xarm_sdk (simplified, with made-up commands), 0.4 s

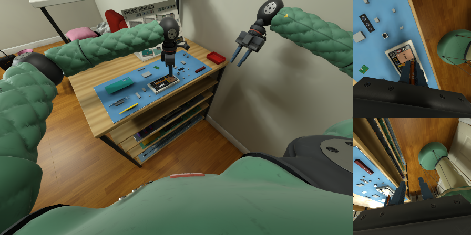R 614 -455 157, -20 46 -86, -91 -41 0, 34. L 703 -129 87, 0 0 -100, -98 21 1, 12. Base. Camera 131 -22 506, 54 -13 -83, -24 -97 0
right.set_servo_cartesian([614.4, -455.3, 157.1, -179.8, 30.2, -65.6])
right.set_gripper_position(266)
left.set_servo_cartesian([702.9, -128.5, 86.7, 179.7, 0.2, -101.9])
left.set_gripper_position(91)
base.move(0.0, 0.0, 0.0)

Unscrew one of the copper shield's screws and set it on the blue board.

right.set_servo_cartesian([614.3, -455.5, 156.9, -179.8, 30.2, -65.6])
left.set_servo_cartesian([702.8, -129.4, 85.5, 179.7, 0.1, -152.7])
left.set_gripper_position(2)
base.move(0.1, 0.0, 0.0)
